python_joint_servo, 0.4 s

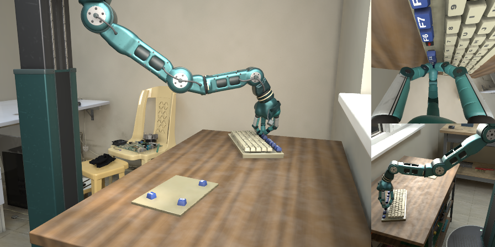R joints -8 47 54 3 -66 -134, 670 166 52, -1 51 -86, -87 41 26, 2, tips 0 -10 153, 11 6 153, -4 2 150. Torso joints 590. Base. Camera 477 -1101 319, -9 98 -19, 100 9 0
arm.servo_j([-0.144, 0.813, 0.937, 0.051, -1.149, -2.331])
arm.gripper.move(0.002)
arm.move_thumb(0.000, -0.010, 0.153)
arm.move_index(0.011, 0.006, 0.153)
arm.move_middle(-0.004, 0.002, 0.150)
torso.move(0.590)
base.move(0.000, 0.000, 0.000)

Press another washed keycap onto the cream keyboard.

arm.servo_j([-0.144, 0.817, 0.968, 0.050, -1.184, -2.329])
arm.gripper.move(0.000)
arm.move_thumb(0.000, 0.001, 0.148)
arm.move_index(0.000, 0.000, 0.146)
arm.move_middle(0.003, -0.002, 0.146)
